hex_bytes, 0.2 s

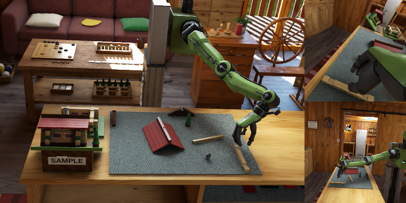R 483 935 1362, 3 96 -29, -100 0 -10, 27, tips 15 26 124, 24 67 125, 7 68 125, -10 40 66. Base. Camera 1036, 4 49 87, 100 -8 0

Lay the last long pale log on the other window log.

7C48048D1800800800B76800800800800800800800800800800800800800800800
